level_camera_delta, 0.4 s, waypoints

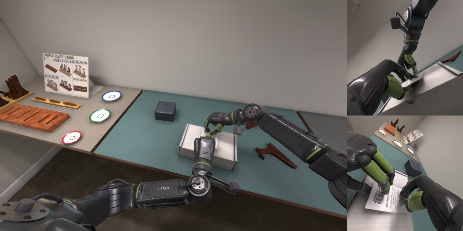R 177 494 445, -14 99 9, -79 -16 59, 8, tips 16 36 124, 24 59 126, 6 58 126, -10 40 66, -22 39 59. L 150 481 367, 21 64 74, -15 77 -63, 18, tips 16 -28 124, 24 -62 126, 6 -61 125, -10 -40 62, -22 -39 57. Base. Camera 591, 0 66 75, 100 0 0

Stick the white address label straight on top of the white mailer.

R500510498500500500504t496496501i500500500r500500501l500500500 L492492477500500500499t499498500i500500500m500500500r500500503l501500502 B500500500
